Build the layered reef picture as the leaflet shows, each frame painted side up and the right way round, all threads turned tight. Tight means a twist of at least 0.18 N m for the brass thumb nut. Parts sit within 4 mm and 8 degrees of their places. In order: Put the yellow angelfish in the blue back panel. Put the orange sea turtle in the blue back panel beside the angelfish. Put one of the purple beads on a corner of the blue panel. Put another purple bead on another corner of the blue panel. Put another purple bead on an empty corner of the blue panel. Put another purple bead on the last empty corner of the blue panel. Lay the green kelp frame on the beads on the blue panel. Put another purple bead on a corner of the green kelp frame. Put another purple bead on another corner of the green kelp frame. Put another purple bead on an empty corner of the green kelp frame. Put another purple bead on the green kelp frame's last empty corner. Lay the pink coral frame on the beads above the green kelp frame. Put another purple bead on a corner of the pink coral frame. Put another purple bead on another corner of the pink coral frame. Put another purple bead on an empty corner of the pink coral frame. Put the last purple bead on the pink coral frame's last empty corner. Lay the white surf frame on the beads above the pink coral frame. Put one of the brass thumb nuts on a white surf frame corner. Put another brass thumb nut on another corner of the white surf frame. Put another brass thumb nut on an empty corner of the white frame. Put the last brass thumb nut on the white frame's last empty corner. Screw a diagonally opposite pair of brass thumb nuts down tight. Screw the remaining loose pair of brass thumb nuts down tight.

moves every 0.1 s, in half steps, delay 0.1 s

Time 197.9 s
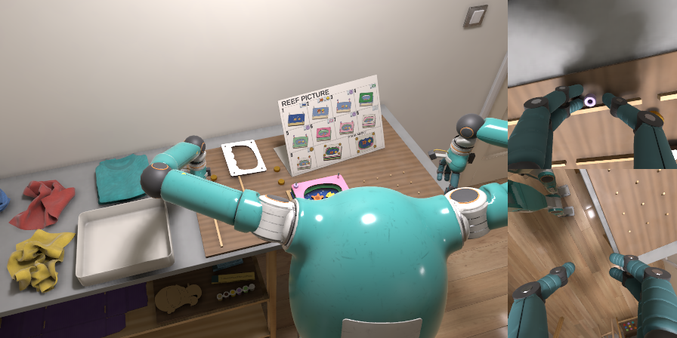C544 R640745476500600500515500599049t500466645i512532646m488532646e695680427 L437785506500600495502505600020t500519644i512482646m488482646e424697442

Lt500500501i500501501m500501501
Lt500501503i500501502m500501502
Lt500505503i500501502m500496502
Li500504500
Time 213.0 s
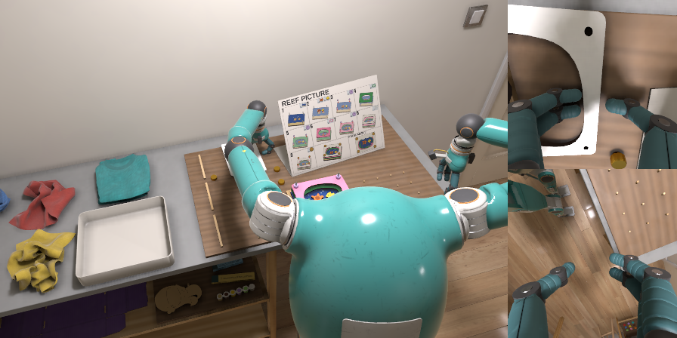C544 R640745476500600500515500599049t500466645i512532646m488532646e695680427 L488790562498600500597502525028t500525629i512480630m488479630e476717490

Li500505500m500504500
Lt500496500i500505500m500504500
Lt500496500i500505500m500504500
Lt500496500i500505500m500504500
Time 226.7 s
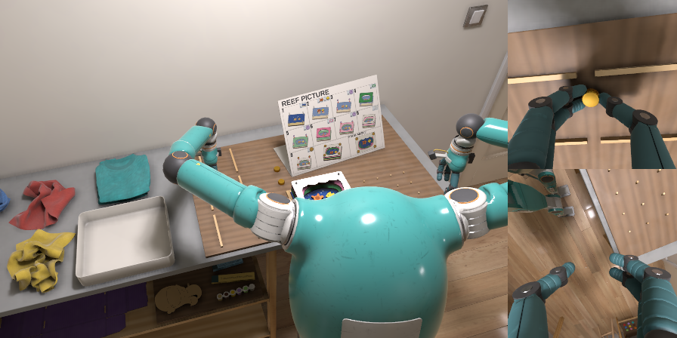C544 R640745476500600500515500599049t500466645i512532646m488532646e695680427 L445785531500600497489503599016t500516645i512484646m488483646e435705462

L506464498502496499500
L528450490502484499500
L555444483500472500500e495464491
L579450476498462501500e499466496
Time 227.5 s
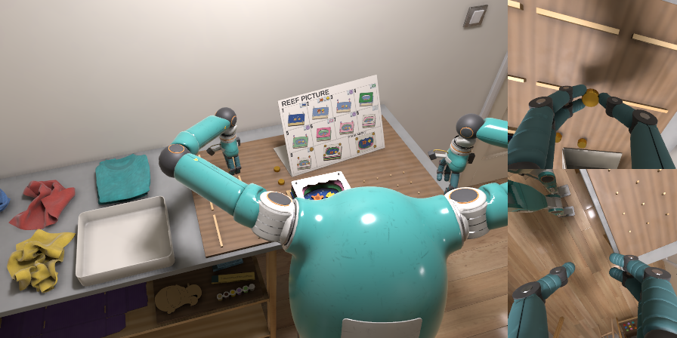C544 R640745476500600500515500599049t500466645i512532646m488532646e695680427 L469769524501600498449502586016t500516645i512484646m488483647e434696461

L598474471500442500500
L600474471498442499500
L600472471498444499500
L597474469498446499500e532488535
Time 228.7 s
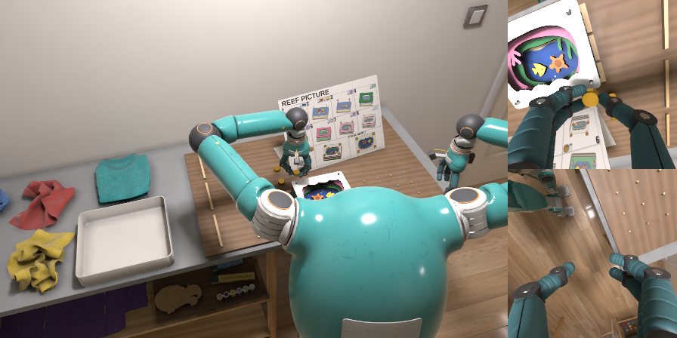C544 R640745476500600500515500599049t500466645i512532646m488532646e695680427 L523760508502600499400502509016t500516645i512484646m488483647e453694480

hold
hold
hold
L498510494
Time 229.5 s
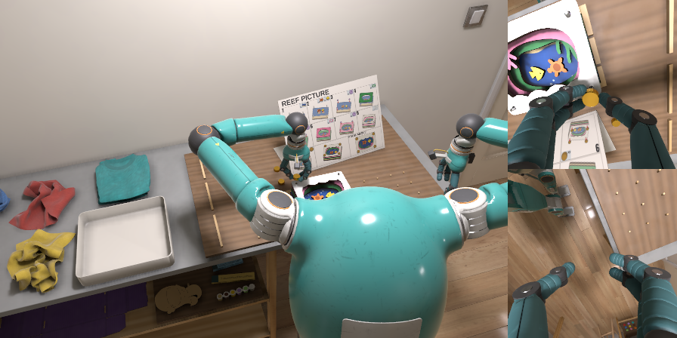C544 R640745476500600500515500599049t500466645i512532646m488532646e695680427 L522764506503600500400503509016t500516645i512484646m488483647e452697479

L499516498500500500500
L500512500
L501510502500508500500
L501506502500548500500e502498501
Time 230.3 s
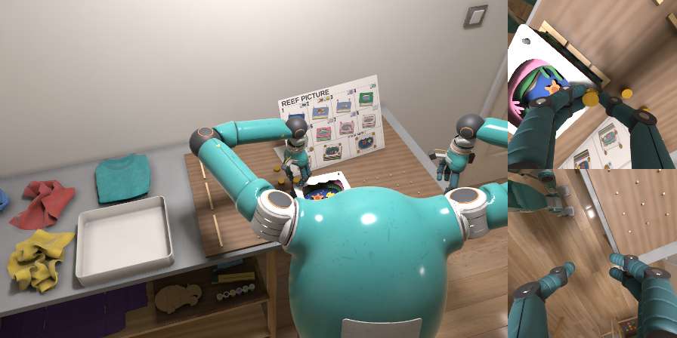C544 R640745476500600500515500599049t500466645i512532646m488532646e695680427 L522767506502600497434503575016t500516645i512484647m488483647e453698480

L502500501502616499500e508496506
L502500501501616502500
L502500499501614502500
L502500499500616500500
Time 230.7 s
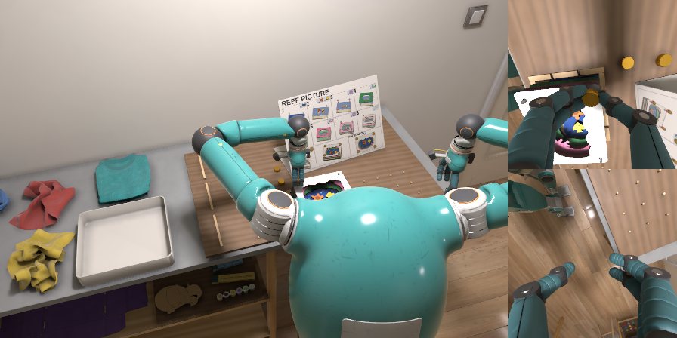C544 R640745476500600500515500599049t500466645i512532646m488532646e695680427 L523767507499600497514503599016t500517645i512484646m488483647e455698482

L502500499500616500500
L501500498500614500500e504496501
L501500498500614500500
L499500498500616500500
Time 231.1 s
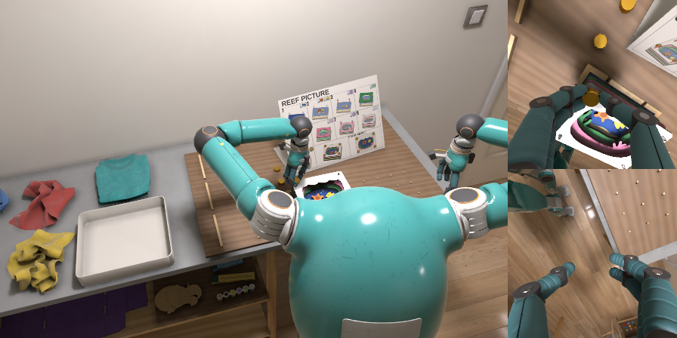C544 R641745476500600500515500599049t500466645i512532646m488532646e695680427 L523767506497600498584503553016t500517646i512484646m488484646e456698482

L499502498502614499500
L499500498502614499500
L499500498500614500500e498494499
L498502499500614500500
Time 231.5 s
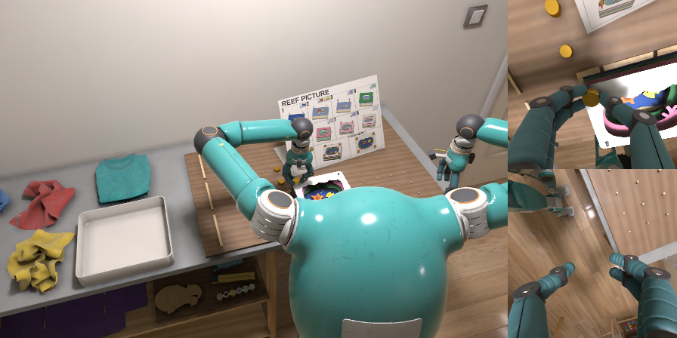C544 R640745476500600500515500599049t500466645i512532646m488532646e695680427 L523767506497600501596503471016t500517646i512484646m488484646e456698482

L498500499500614500500
L498500499501614502500
L498502499501616502500
L496500499500614500500e492494494
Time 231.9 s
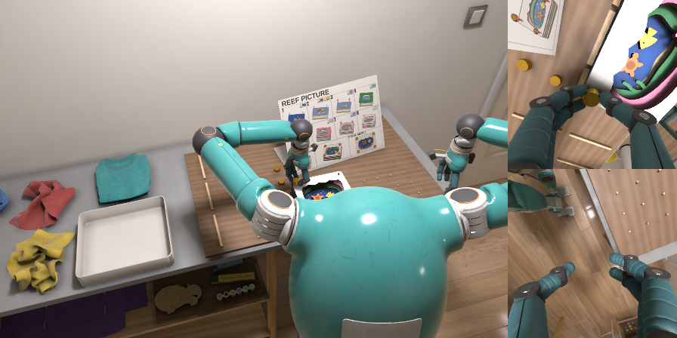C544 R640745476500600500515500599049t500466645i512532646m488532646e695680427 L523767506498600503541503409016t500517646i512484646m488484646e454698481

L496500499500614500500
L496502501500614500500
L496502501500614500500
L496500501500614500500
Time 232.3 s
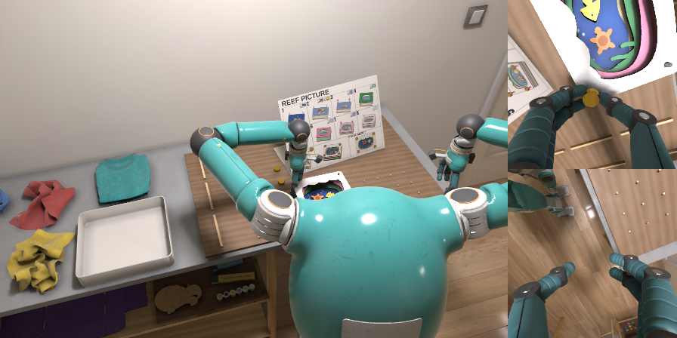C544 R640745476500600500515500599049t500466645i512532646m488532646e695680427 L523768506501600503458503409016t500517646i512484646m488484646e453698480

L496500501500606500500e495494497
L499502502500566500500
L498500501500524500500
L498500501
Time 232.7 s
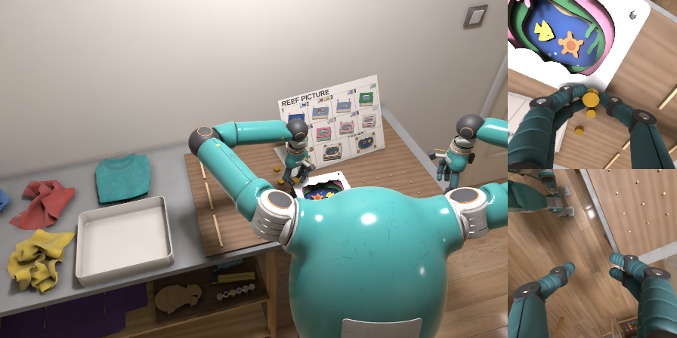C544 R640745476500600500515500599049t500466645i512532646m488532646e695680427 L523767506503600502419503441016t500517646i512484647m488484646e452697480

L498502501500500500500
hold
Lt500490496i500507497m500507497
L500500500t500497499i500503499m500503499
L501498502t500501500i500499500m500499500
Lt500502500i500498500m500498500
Lt500503500i500497500m500497500
L500500500t500504500i500496500m500496500
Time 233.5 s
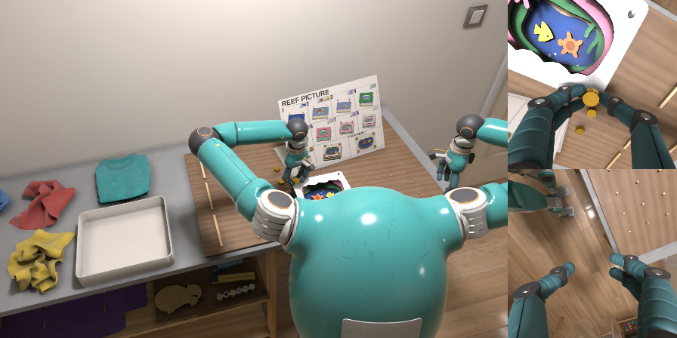C544 R640745476500600500515500599049t500466645i512532646m488532646e695680427 L522767506502600502419503441021t500519646i512481647m488481647e452697480

L500498500t500512500i500489500m500489500
L500484500500496500500t500513500i500487500m500488500
L499468502500484500500
L491466511499450498500m500495500
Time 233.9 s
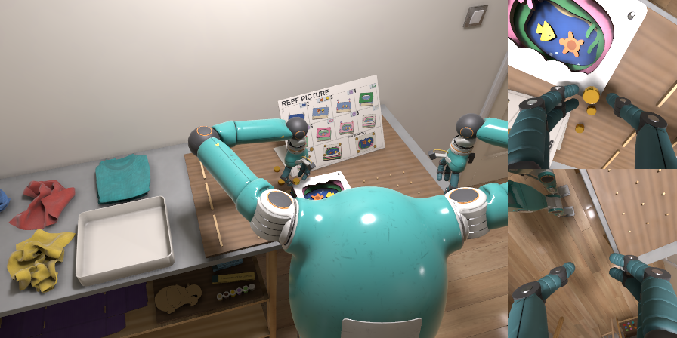C544 R640745476500600500515500599049t500466645i512532646m488532646e695680427 L522764506502600502422503437045t500532646i512470647m488470647e452695479

L481476522497416497500
L475488530495396495500
L474498532495390495500e489494491
L477506529495390495500e492494492
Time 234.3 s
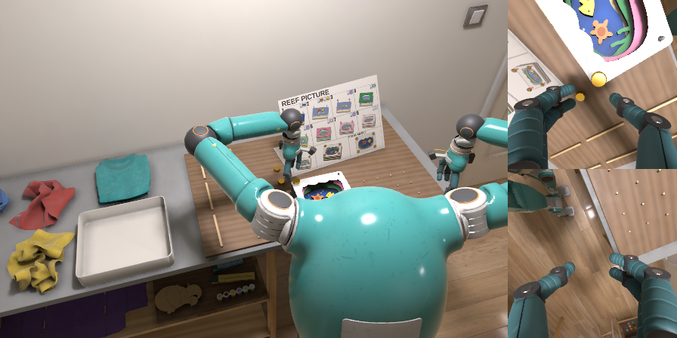C544 R640745476500600500515500599049t500466645i512532646m488532646e695680427 L518761512504600501483502402049t500533646i512467647m488468647e449694477

L479508529495388495500
L479510529495388495500
L478510527495388495500
L480510524495390495500
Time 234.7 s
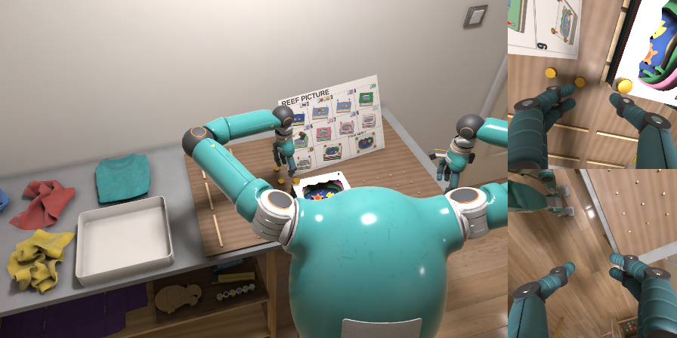C544 R640745476500600500515500599049t500466645i512532646m488532646e695680427 L513763518506600502562497421049t500533646i512467647m488468647e448695476

L480510524493388496500e495500497
L482510526493390496500e498498499
L482510526490388494500e498500499
L480510526490388494500
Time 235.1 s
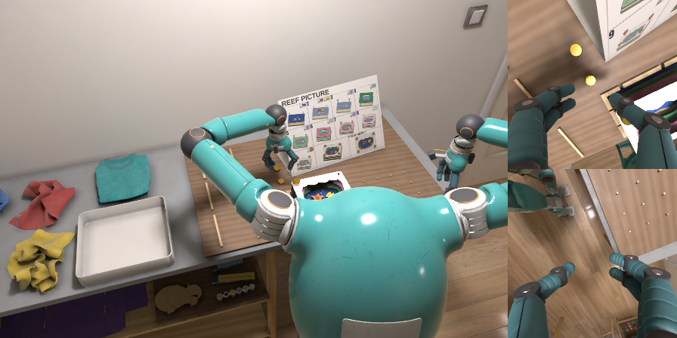C544 R640745476500600500515500599049t500466645i512532646m488532646e695680427 L509765523508600502599492494049t500533646i512467647m488468647e447695475

L478512525490388494500
L478512527491388496500
L478512527489390497500
L477514529488390495500
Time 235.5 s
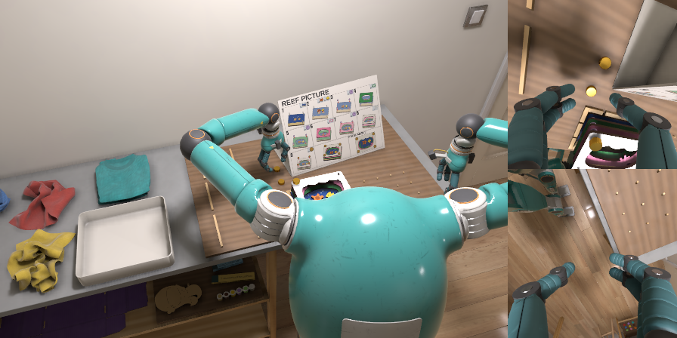C544 R640745476500600500515500599049t500466645i512532646m488532646e695680427 L504767529510599502571491570049t500533646i512467647m488468647e447696475

L478514535488392495500e505502505
L487518545490406494500
L502522551493426496500
L524532541494456500500
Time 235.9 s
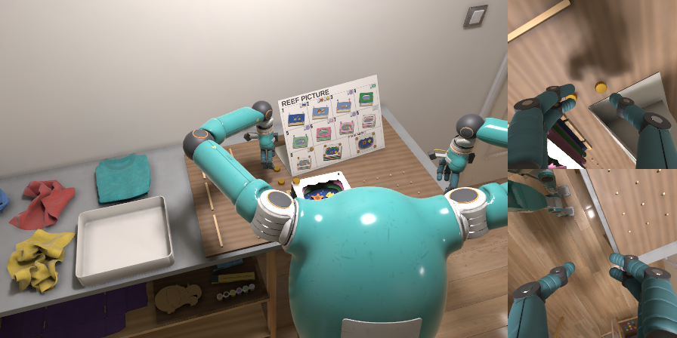C544 R640745476500600500515500599049t500466645i512532646m488532646e695680427 L501771538512599502509497600049t500533646i512467647m488468647e450699478

L542532524
L534522509
hold
L500500500502500499500
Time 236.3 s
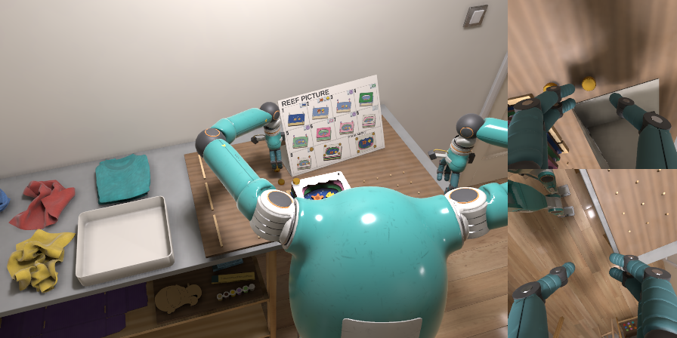C544 R641745476500600500515500599049t500466645i512532646m488532646e695680427 L507776541512599502502498600049t500533646i512467647m488468647e456702483

hold
L499502498t500495500i500505500m500504500
L498516499t500494500m500505500
L496530499t500494500i500505500m500505500
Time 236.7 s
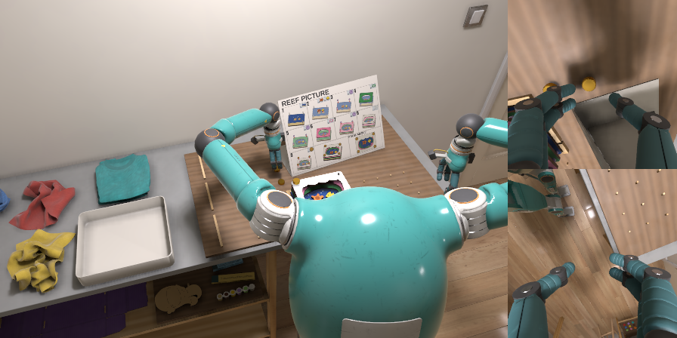C544 R640745476500600500515500599049t500466645i512532646m488532646e695680427 L507777541512599502502497600042t500530646i512470647m488471647e456702482

L497536497t500494500i500506500m500505500
L497534497t500494500i500506500m500505500
L498524499t500494500i500506500m500505500
L500512500t500494500i500506500m500505500
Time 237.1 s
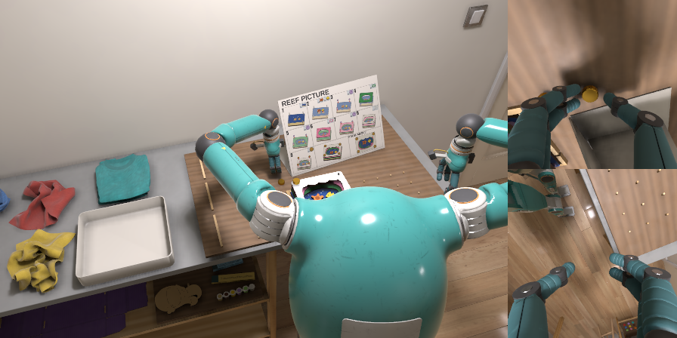C544 R640745476500600500515500599049t500466645i512532646m488532646e695680427 L506784541512599502502497600029t500523646i512477647m488476647e456706482

L500504500t500494500i500506500m500505500
Lt500494500i500506500m500505500
Lt500494500i500506500m500505500
Lt500498500i500501500m500501500
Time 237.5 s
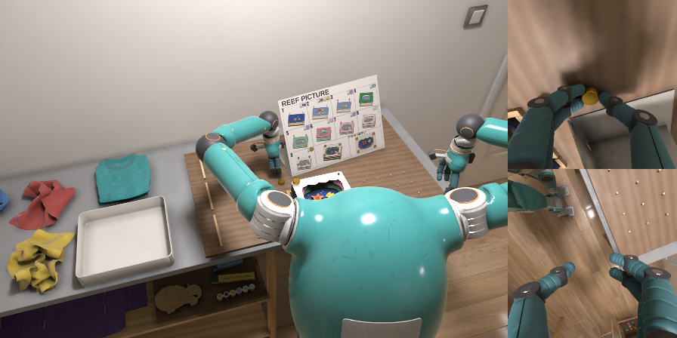C544 R640745476500600500515500599049t500466645i512532646m488532646e695680427 L506785541512599502502497600018t500517647i512482647m488481647e456706482

Lt500494497i500504498m500504498
Lt500489495i500508496m500508497
Lt500486494i500511496m500510497
hold
L500500500m500510497
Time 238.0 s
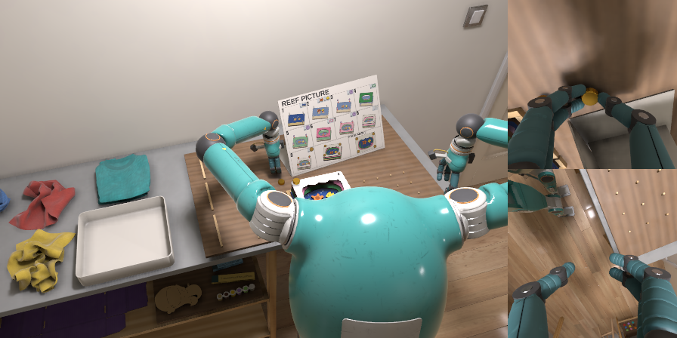C544 R640745476500600500515500599049t500466645i512532646m488532646e695680427 L506785541512599502502497600016t500515645i512483646m488482647e456706482

hold
L500498500
L500482500
L493462498
L467446493
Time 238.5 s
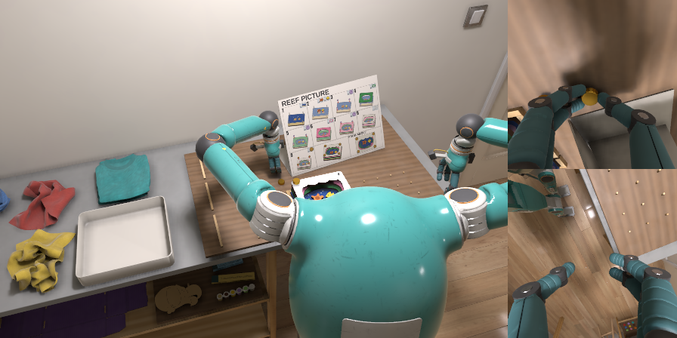C544 R640745476500600500515500599049t500466645i512532646m488532646e695680427 L506782541512599502502497600016t500515645i512483647m488482647e455704482

L446436486500498500500
L464428483498482501500
L501428481498464501500
L551444476499452502500
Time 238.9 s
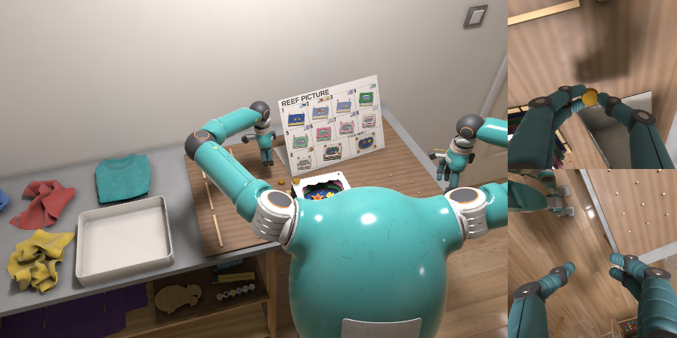C544 R640745476500600500515500599049t500466645i512532646m488532646e695680427 L499768537511599503493498600016t500515645i512483647m488482647e448696477

L585466470497446503500e532470520
L601480468497440503500
L603482468499434502500
L604486465498432501500
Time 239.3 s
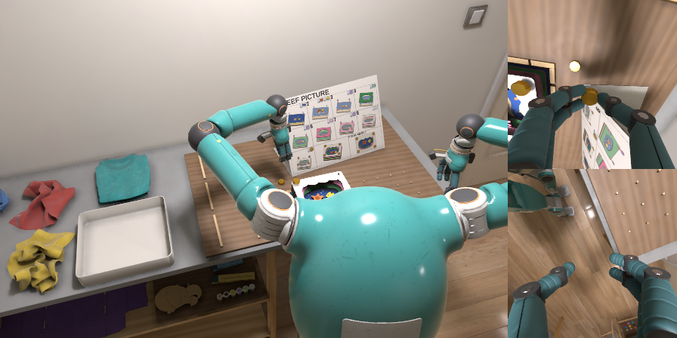C544 R641745476500600500515500599049t500466645i512532646m488532646e695680427 L517761531507600506452498588016t500515645i512483647m488482647e457691482

L603484468500432500500
L603486468500432500500
L604486465502434499500
L603488466502438499500
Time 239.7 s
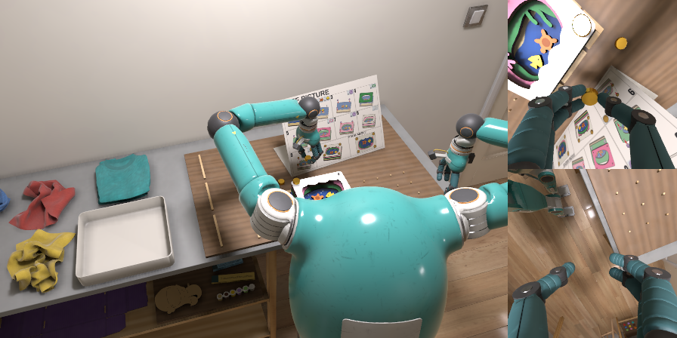C544 R640745476500600500515500599049t500466645i512532646m488532646e695680427 L539758524503600509416497554016t500515645i512483647m488482647e473688490

L601492468501444498500
L584508475501456498500e578494518
L561520481502470499500
L532518489502484499500
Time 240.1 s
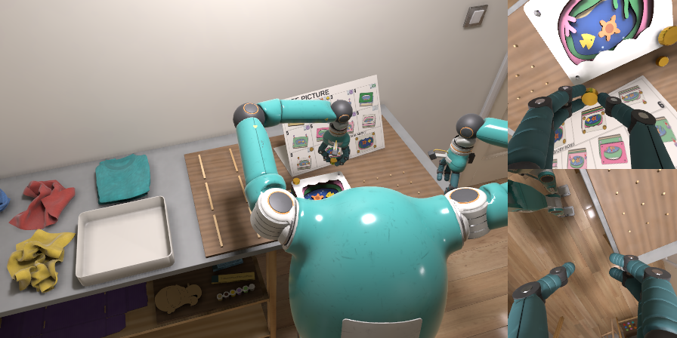C544 R641745476500600500515500599049t500466645i512532646m488532646e695680427 L559758518499599512402497520016t500515645i512483647m488482647e490687494

hold
hold
hold
hold
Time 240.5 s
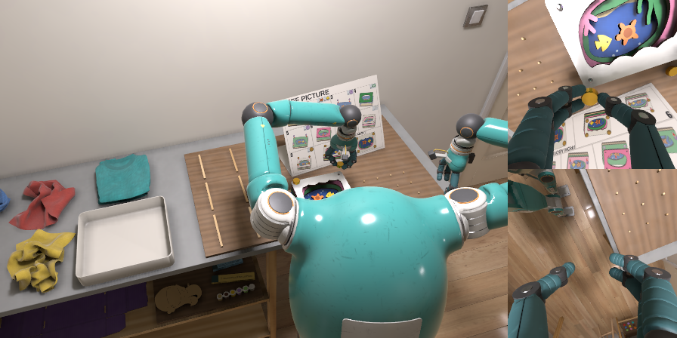C544 R640745476500600500515500599049t500466645i512532646m488532646e695680427 L562759517499599512401497515016t500515645i512483647m488482647e491687494

hold
L499510496499500496500
L497518490498500494500
L496522493
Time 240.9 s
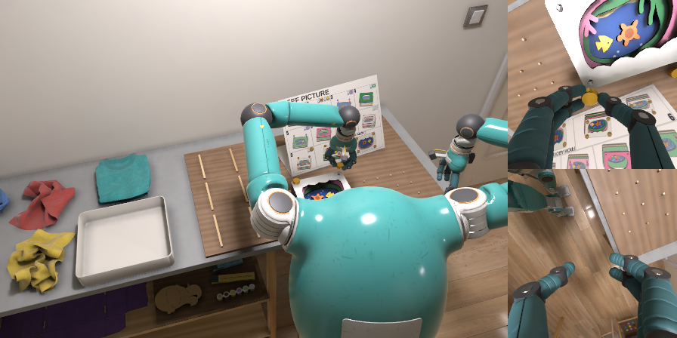C544 R640745476500600500515500599049t500466645i512532646m488532646e695680427 L562761516501599512401500515016t500515645i512483647m488482647e490689494

L497522497499500498500
L499522498t500488495m500511496
L500518500
L500512500
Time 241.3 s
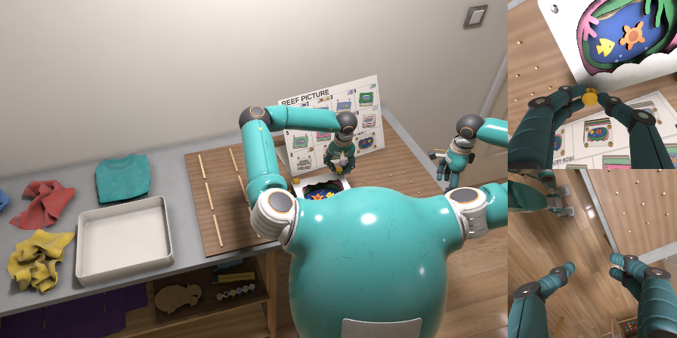C544 R640745476500600500515500599049t500466645i512532646m488532646e695680427 L561766516502599511401500515016t500515645i512483647m488482646e489691494

L500510500500508500500
L500506500500548500500
L499502502500592500500
L499500504500614500500
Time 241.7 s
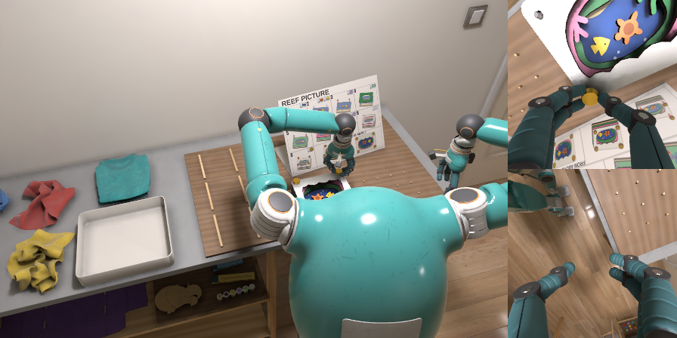C544 R640745476500600500515500599049t500466645i512532646m488532646e695680427 L561767516506599510412500548016t500516645i512483646m488482646e487693494

L501500504500618500500
L501500504500618500500
L501500504500618500500
L502500501500620500500
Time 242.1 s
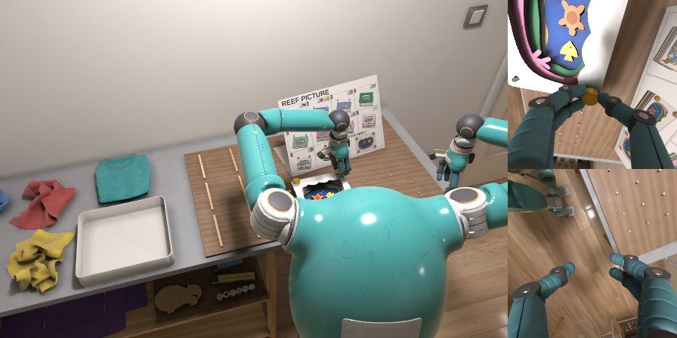C544 R640745476500600500515500599049t500466645i512532646m488532646e695680427 L562767517511599501481501598016t500515645i512483646m488482646e485696494

L502500501500618500500
L504500501500616500500e519506503
L504500499502618499500
L504500499502618499500
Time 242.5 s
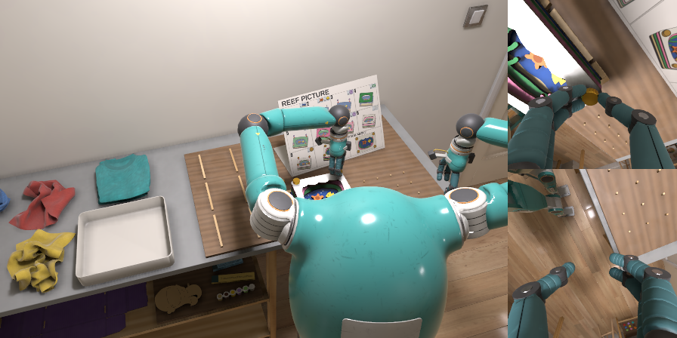C544 R640745476500600500515500599049t500466645i512532646m488532646e695680427 L562767517508599492563501578016t500516645i512483646m488482646e489698495

L504502499500620500500
L503502497500618500500
L501500498500618500500
L501500496500616500500
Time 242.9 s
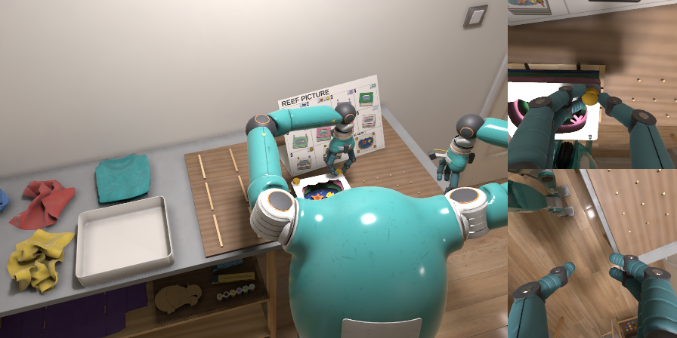C544 R640745476500600500515500599049t500466645i512532646m488532646e695680427 L563767517499599488600501500016t500516645i512484646m488483646e495700495

L501502496502618499500
L499502496502618499500
L499500496500618500500
L497502497501618502500
